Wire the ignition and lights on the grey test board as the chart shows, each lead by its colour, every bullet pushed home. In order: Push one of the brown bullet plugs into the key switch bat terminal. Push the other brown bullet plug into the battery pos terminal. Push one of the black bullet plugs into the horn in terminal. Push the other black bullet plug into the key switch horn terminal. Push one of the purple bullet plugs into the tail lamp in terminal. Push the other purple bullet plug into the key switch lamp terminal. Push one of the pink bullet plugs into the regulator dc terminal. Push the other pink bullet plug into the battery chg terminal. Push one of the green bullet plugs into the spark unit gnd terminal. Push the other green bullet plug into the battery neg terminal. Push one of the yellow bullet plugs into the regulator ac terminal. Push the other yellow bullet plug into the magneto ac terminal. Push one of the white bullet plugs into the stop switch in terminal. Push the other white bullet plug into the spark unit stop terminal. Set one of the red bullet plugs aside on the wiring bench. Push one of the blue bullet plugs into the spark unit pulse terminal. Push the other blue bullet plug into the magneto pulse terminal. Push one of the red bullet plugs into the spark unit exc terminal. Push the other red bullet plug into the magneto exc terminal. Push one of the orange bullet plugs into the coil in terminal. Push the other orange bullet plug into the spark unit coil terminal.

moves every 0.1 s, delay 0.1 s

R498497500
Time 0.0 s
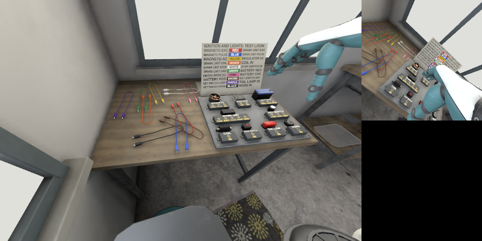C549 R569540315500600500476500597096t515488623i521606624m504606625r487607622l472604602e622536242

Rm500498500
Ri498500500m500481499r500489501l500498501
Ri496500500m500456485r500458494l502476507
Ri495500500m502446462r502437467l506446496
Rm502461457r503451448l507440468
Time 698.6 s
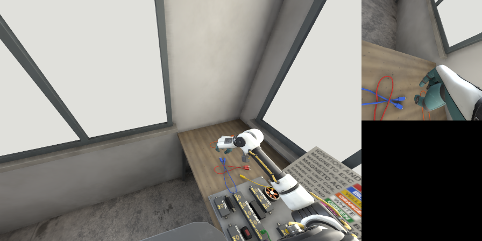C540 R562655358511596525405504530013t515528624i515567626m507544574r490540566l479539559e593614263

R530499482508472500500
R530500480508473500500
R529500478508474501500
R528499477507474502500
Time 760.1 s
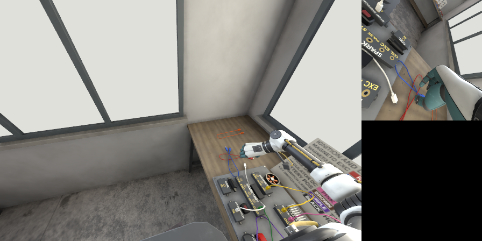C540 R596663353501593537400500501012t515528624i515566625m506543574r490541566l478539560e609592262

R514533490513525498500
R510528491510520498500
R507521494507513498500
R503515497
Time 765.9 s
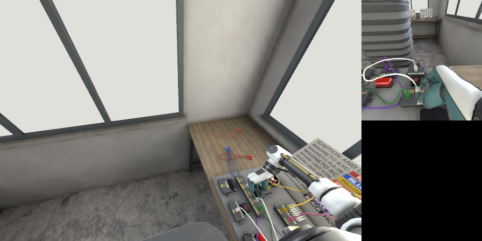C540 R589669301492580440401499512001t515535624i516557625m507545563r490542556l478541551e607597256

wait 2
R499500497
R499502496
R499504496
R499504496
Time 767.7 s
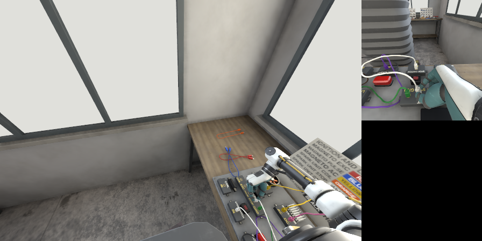C540 R589672301492580440401500512001t516535624i516557625m507545563r490542556l478541551e606601256

R500500498t502520493i503483493r500501499l500501500
R500501499t502520492i503482493
R501501500
R501502500501501501500
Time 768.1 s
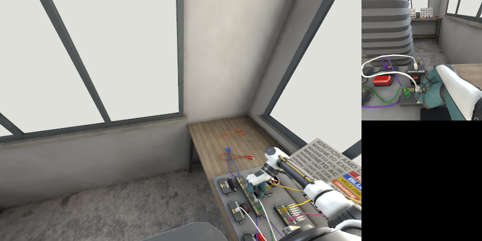C540 R589672301492580440401499512000t516536624i516557625m507545563r490543556l478542551e605601256

R501502499
R501502498
Rt500518493i504480491
R500501498
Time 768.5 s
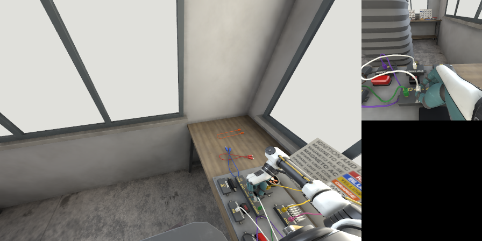C540 R589672302491580441401498513000t517537623i516558625m507545563r490543556l478542551e605602257

hold
hold
hold
hold
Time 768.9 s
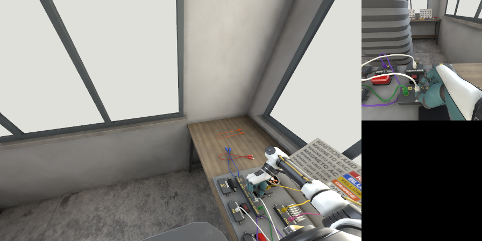C540 R589673302491580441401498513000t517536623i521557625m507545563r490543556l478542551e604603257

hold
R500501497t502526489i500475488
R500503497t502527488i500474486
R500505498t503527488i502473486
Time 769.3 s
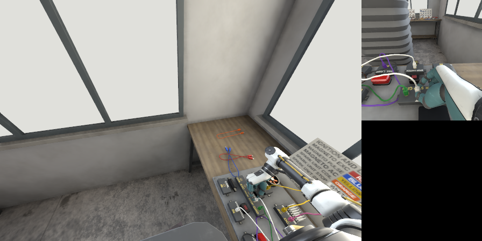C540 R589673302491580441401498513000t516536623i520557625m507545563r490543556l478542551e604603257

R501506497
hold
hold
R501502497500500499500
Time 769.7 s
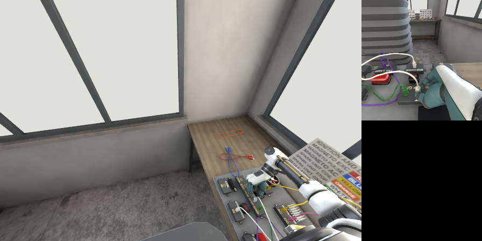C540 R590674302491580441401498513000t518536624i516556625m507545563r490543556l478542551e603604258

hold
hold
R501500497t501526488i505475488
R501498497t500524489i504477489
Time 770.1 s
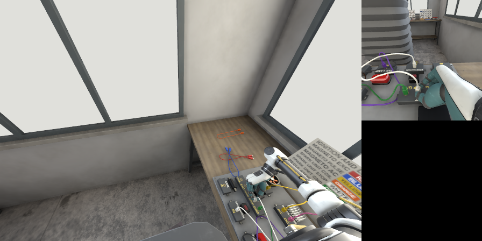C540 R590674303491580440401498512000t518536624i516556625m507545563r490543556l478542551e603605258

R501497497t500523490i504478490
Rt500522491i503479490
Rt500521492i502479491
R500497497t500520492
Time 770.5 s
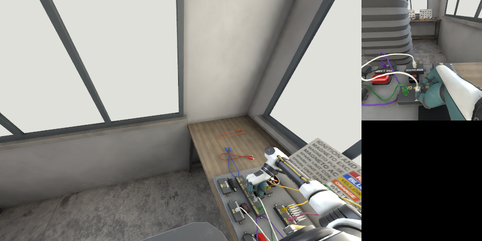C540 R589674302491580440401498513000t517536623i518557625m507545563r490543556l478542551e603604257

R500497497
Rt503518493
Rt505518493i495480490
hold
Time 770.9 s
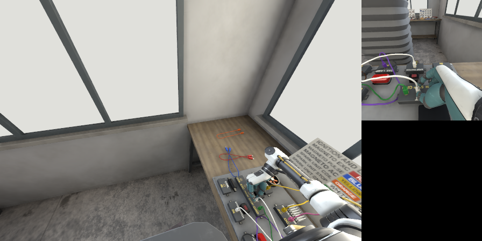C540 R590673302491580440401499513000t514538623i525556625m507545563r490543556l478542551e603604257

Rt505514495
Rt503506499i501493498
Rt501500500i504500500
Rt501498500i504502500
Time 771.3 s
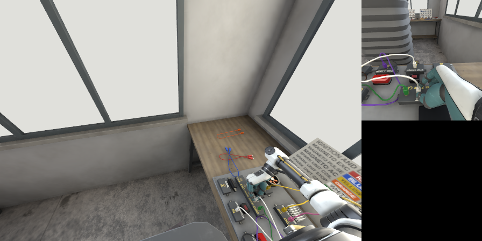C540 R590673302491580440401498512000t513536623i520557626m507545563r490543556l478542551e604604258

Rt501496500i503504500
Rt501492500i499508500m500499505r500499502l500500502
Ri496507500m500499506r500498506l501498505
Rt500496501i494504500m500500506r500499504l501497504
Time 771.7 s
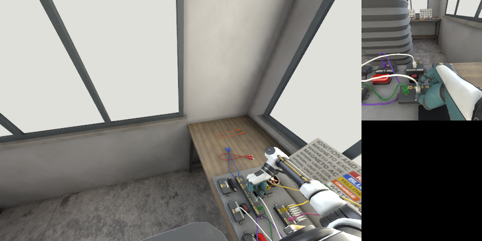C540 R590673302491580440401498512007t514532624i524562626m507545564r490543556l478542552e603604257

Rt500498501i494501500m500500506r500499502l500498504
R499498498m500499505r500500502l500500503
R499497499i497500500
R500494502m500500502r500500502
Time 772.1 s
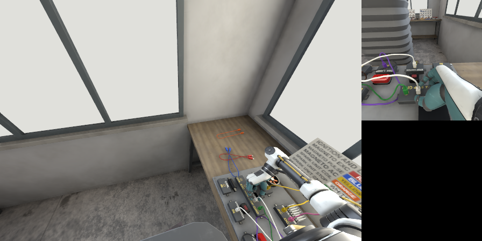C540 R590673302491580440401498512013t515527624i517567626m507544572r490541561l478539557e603604258

R500490505502500499500r500500502l500500501
R500485511504500499500
R499481517506501499500r500500502
R499478525511502498500l501499501
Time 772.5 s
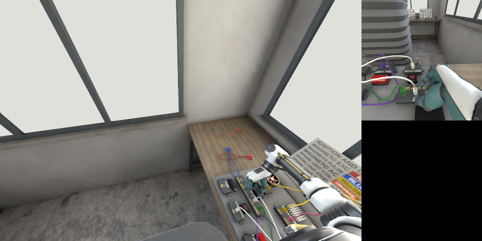C540 R590670305492581442401499512013t515527625i515567626m507544574r490541564l478540559e604602259

R498478532516503497500r500500502
R499481541522505495500r500499501
R499485546526508495500
R501490552529512494500
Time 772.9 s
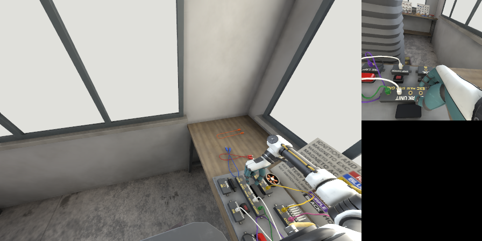C540 R590663319493591458401500516013t515527625i515567626m507544574r490541566l479539560e607595261

R504495553530515492500
R507501552529520490500
R510503550528525488500
R511504542523527488500
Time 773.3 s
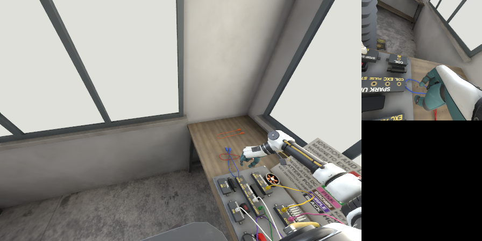C540 R591661342499600496406501534013t515527625i515567626m507544574r490540566l479539560e610589261

R511503534519527489500
R510504527515527490500
R510504521513527490500
R510504518510527490500
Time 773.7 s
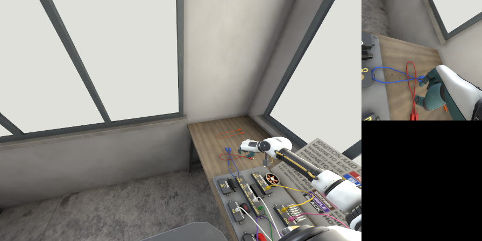C540 R596663359517597518424501565013t515527625i515567626m507544574r490540566l479539560e610593257

R510504515509527490500
R511503513507529490500
R513503509506532489500
R516502506504535489500
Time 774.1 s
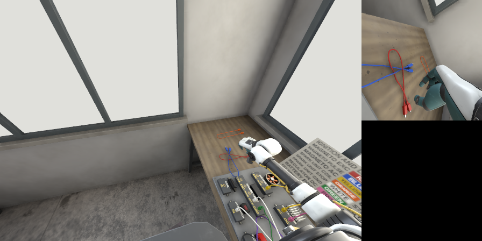C540 R602664367536591520452500588013t515527625i515567626m507544574r490540566l479539560e600610255

R518502503502538490500
R518500500501537491500
R516499497500533493500
R513499496499526494500
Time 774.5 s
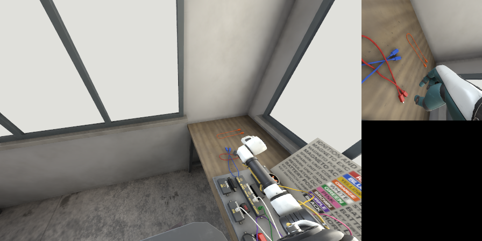C540 R610663369552585502497500600013t515527625i515567626m507544574r490540566l479539560e584622262

R509499495499518496500
R505499495499511497500
hold
R500499498500502500500
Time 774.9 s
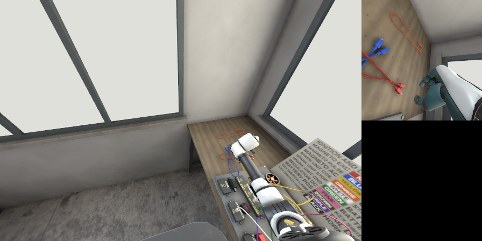C540 R614663367555582486524500597013t515527625i515567626m507544574r490540566l479539560e577625268

R499500498500501500500
hold
hold
R503506496501500502500
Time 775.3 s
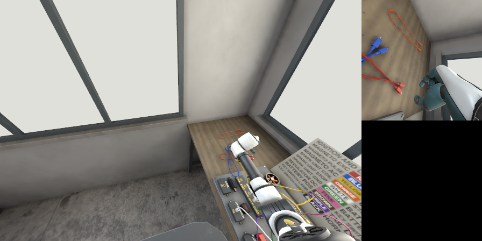C540 R614663367555582485526500596013t515527625i515567626m507544574r490540566l479539560e576625269

R507513494501500505500
R514524490502500509500
R517530488503500511500
R517532488503501510500
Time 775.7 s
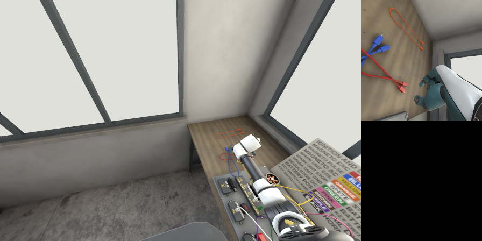C540 R617668366550586486526500597013t515527625i515567626m507544574r490540566l479539560e579624267

R512527490503501508500
R506520494502500505500
R502516496
R499511499
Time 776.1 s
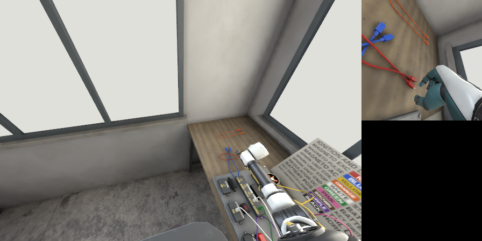C540 R622679363540591489527500596013t515527625i515567626m507544574r490540566l479539560e582623264

R498508501500500499500
R498504503499500497500
R496502505499500495500
R492500506498500492500
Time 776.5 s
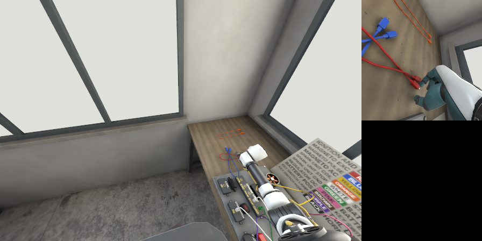C540 R622683364540591489527500596013t515527625i515567626m507544574r490540566l479539560e579624266

R488500505497500489500
R486501503497500488500i500500499
R487501500497500489500
R491500497498500492500
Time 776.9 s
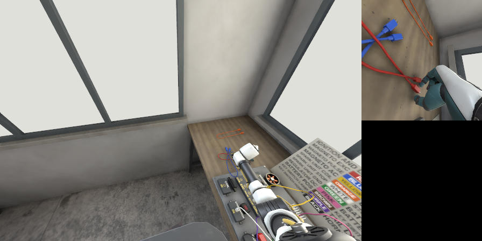C540 R619683366552584485527500596013t515527625i515566626m507544574r490540566l479539560e572626271

R495500496499500495500
R498500496
hold
Rt501500500i500500501
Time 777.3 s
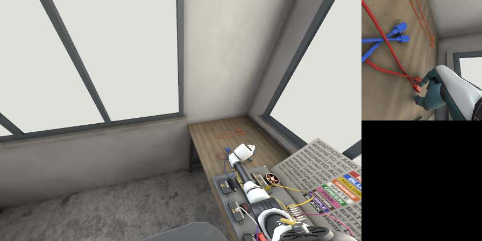C540 R617684366558580484527500596013t514527625i515566625m507544574r490540566l479539560e568628271

hold
hold
hold
R500499499
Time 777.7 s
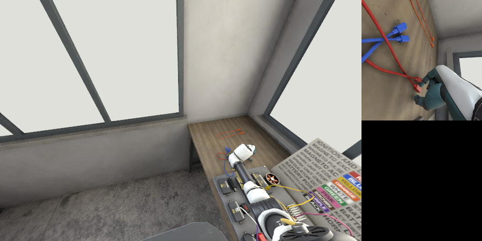C540 R617684366558580484527500596013t515527625i515566626m507544574r490540566l479539560e569628271

R500499501
hold
R498499499
R496499496i499500500
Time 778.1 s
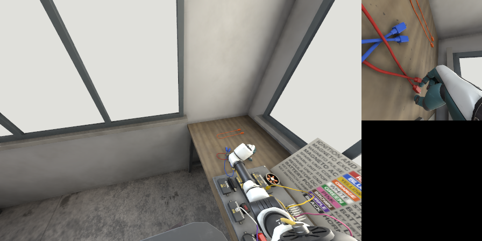C540 R617683367558580484527500596013t515527625i515566626m507544574r490540566l479539560e568627272

R494499494
R493499495i500500499
R493499497
R495499499
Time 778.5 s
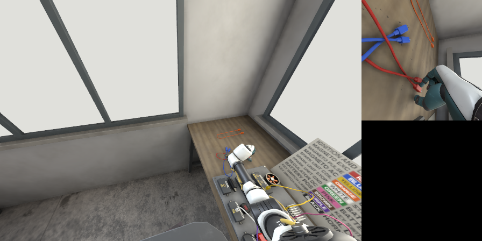C540 R616683366558580484527500596013t515527624i515566626m507544574r490540566l479539560e568628271

hold
hold
hold
Rt500505500i500497501
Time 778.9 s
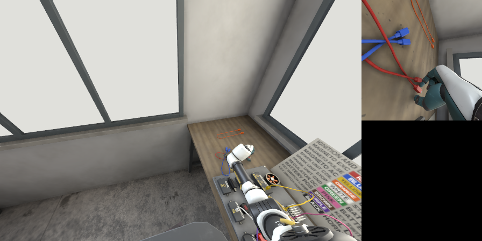C540 R615684366558580484527500596013t515527624i515566625m507544574r490540566l479539560e567628271

hold
Rt500505500i500496500
Rt500505500i501493500
Rt500505500
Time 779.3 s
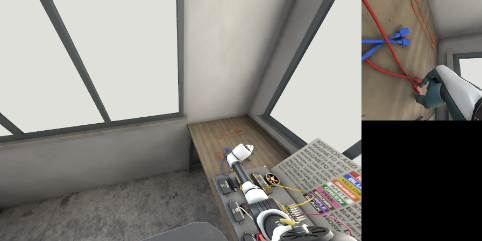C540 R615683366558580484527500596007t515532625i515564626m507544574r490540566l479539560e567628271

Rt500505500i501493500
R499500497t500501499
Rt501507498i502491497m500500499r500500499l500500499
Rt502513495i503485494m500500497r500500497l500500498
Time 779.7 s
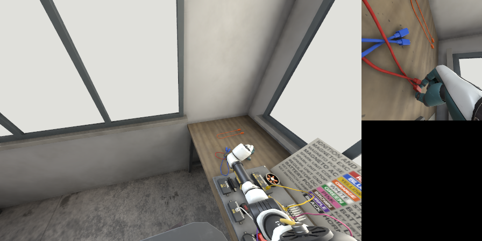C540 R615683366558580484527500596002t515535625i515559627m507544574r490540566l479539560e567628271

Rt502518493i503482492l501500497
R498500498500499500500m500500497r500500497
R497500498500498500500t501515495i502485494m500500497r500500497l501501497
R497500499500497500500t501512496i502486495m500500497r500500497
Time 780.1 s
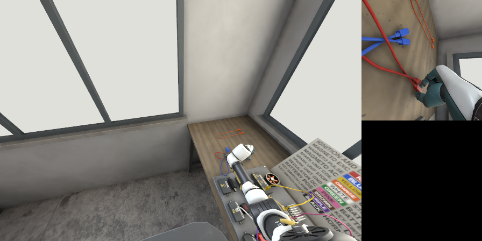C540 R615683366558580484527500596000t515536624i516558626m507544571r491540563l479539557e567628271

R497500499500496500500t501511497i502488496m500500497r500500497l500500498
R497500499t501513496i502487495m500500497r500500497l500500498
R498500499500498500500t502515495i503485494m500500497l500500498
Rt502516494i503483493m500500497r499501498l500501498
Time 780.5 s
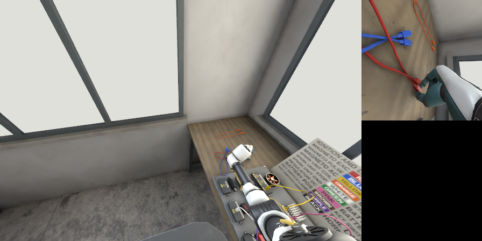C540 R614683367559580486523500597000t515536624i516558626m507544567r491540559l479539554e568629270

Rt502517494m500500497
Rl500501499
Ri503483494m500501498r500501499l500501499
hold
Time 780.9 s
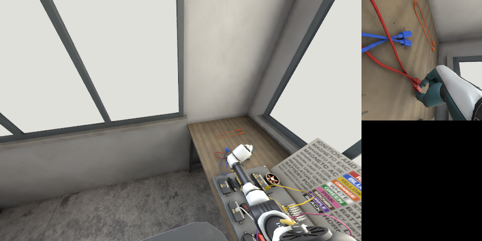C540 R614684367559580487522500598000t515536624i516557625m507544564r490541557l479541552e568629270

hold
R499499498t502519493i503482493r500502499
R499497498
R499494498
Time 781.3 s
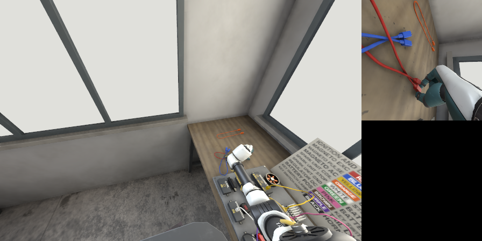C540 R614683367559580487522500598000t515536624i516558626m507545562r490542556l478541551e568629270

R499490498t501513496i502487495
R498484498t501508497i502491497
R496479498500500499500
R494475498
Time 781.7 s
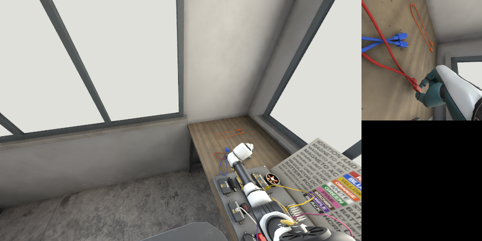C540 R613679367559580487522500598001t515536624i516558626m507545562r490543556l478541551e569628269

R492472499500500498500t501509498i501491497
R491467499500500498500
R490465499500500498500
R488462498499500497500
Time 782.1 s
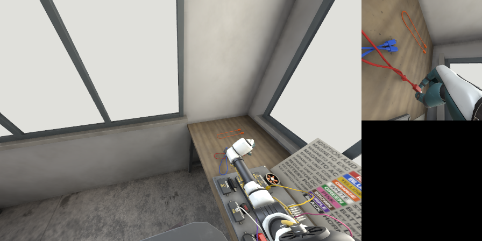C540 R611668367561579487522500598001t515535624i516558626m507545562r490543556l478541551e571628268

R486462497499500497500
R483460496499500496500
R482460494499500496500
R480459492499500496500
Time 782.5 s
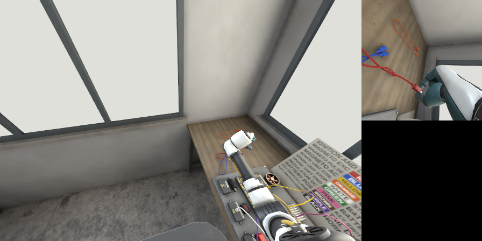C540 R605653366564576486521500598001t515536624i516558626m507545562r490543556l478541551e571628268

R478457490499500495500
R477457490499500495500t501511496i502489496
R477457490499500494500t501513496i502487496
R479457491499500494500t501515495i502485495
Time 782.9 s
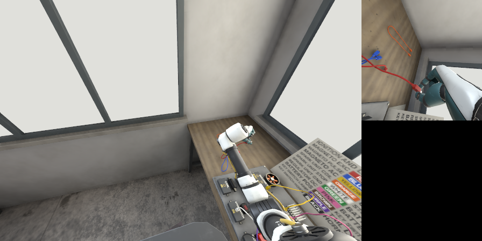C540 R598636363568571486521499598001t515536624i516558626m507545562r490543556l478541551e567628271

R480457492498500494500t502516495i503483494
R483459493498500494500t502517493i504481492
R484460493498500494500t501518493
R487466494499500494500t502518493
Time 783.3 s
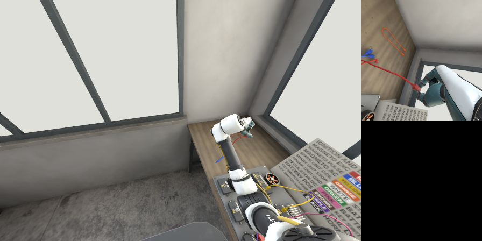C540 R591619361574565484521500598000t516537624i519558626m507545562r490543556l478541551e559628277

R489472495499500495500i500481492
R492481496
R494487497500500498500
Rt503512496i499486495
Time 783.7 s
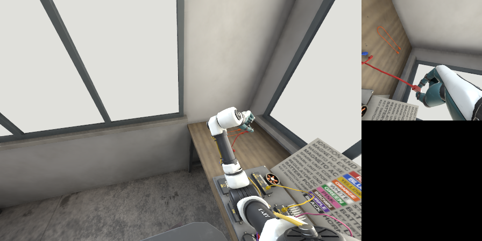C540 R588609359577561484521500598000t515537624i519558626m507545562r490543556l478541551e553627282

Rt503508498i498491497
R498500499i500491497
hold
hold
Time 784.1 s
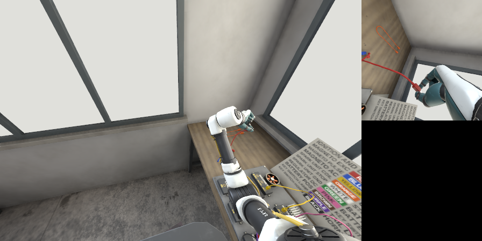C540 R587608359578560484521499598001t517536624i516558626m507545562r490543556l478541551e552627283

hold
hold
R497500499
hold
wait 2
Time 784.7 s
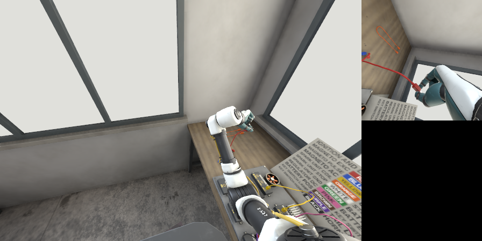C540 R587608359578560484521499598001t517536624i516558626m507545562r490543556l478541551e552627283

R500497499
R503495499500501499500t499509497
R506491500
R510488501499501498500
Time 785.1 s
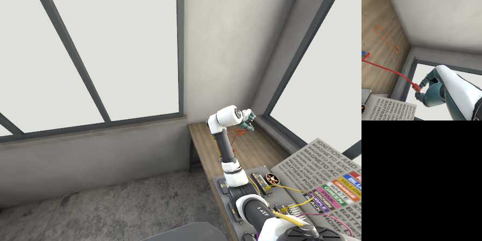C540 R588607359578560483522499598001t516536624i516558626m507545562r490543556l478541551e552626284

R514482503499502498500
R518479503500502498500
R522477503500503498500
R525479503500503499500
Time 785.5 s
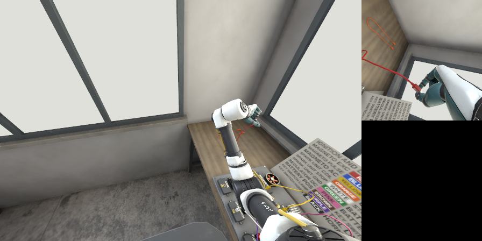C540 R595600361579558481524500597001t516536624i516558626m507545562r490543556l478541551e557622287

R527481503500503499500
R528484503501503500500
R530487503501503501500
R531489503501503502500
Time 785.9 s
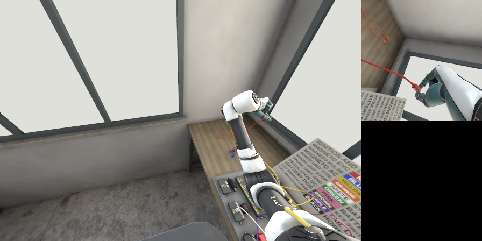C540 R606593362578558477529499596001t516536624i516558626m507545562r490543556l478541551e566616291

R532490503501503502500
R530491502501503502500
R525493501501502502500
R520494501501502502500
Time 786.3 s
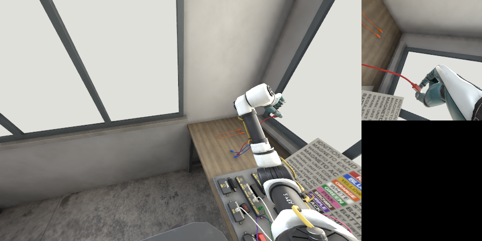C540 R618589364575560474533500594001t516536624i516558626m507545562r490543556l478541551e576608291

R513496500
R508496500
hold
R500499498
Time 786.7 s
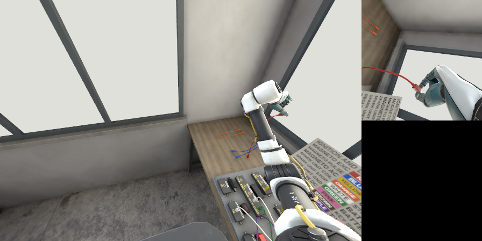C540 R624588364574562473534500594001t516536624i516558626m507545562r490543556l478541551e581604291

hold
hold
hold
hold
